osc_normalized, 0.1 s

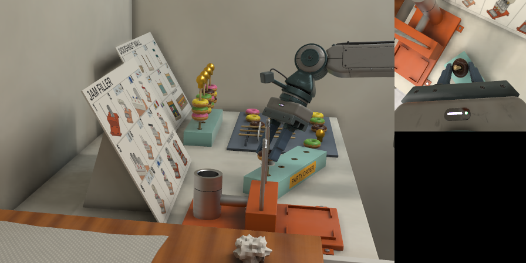R 642 287 91, 44 22 -87, 37 -93 -5, 40. Base. Camera 923 1522 485, -9 -96 -27, -100 9 2

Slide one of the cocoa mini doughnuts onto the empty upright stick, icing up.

[-0.003, -0.001, -0.006, 0.000, 0.000, 0.000, 0.30, 0.000, 0.000, 0.000]
